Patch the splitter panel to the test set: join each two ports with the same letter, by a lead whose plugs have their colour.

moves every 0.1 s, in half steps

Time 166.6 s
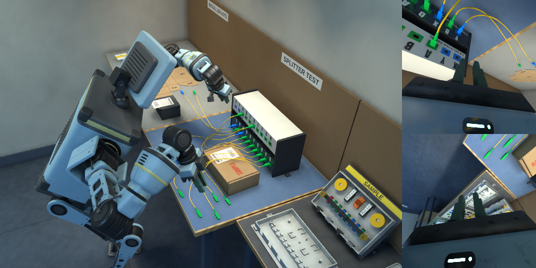C537 R502720468537592492523499597019e436710426 L530736632532587538423500564019e463695673

L444526591501470502500e457514563
L447528591501468502500e454518562
L446530589500468500500e454520558
L447532588500470500500
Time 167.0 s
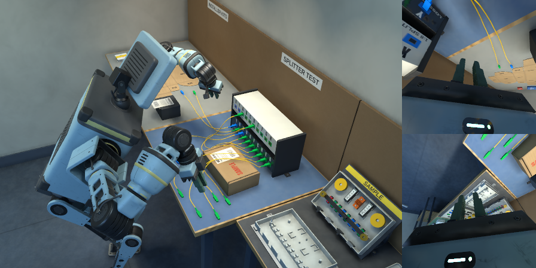C537 R502719468537592492523499597019e436710426 L516743654521587545409500542019e453698686

L447532588501470502500
L447532588501470502500
L447534588500470500500
L447534588498470501500
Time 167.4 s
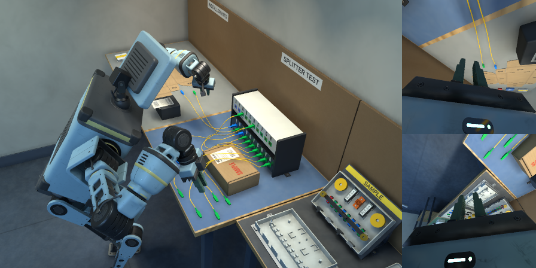C537 R502720467537592492523499597019e436710426 L505750673510587549402500521019e441705698

L449534587500470500500e442530539
L449536587501472502500e443528534
L449536587500470500500e440528532
L448538586500470500500
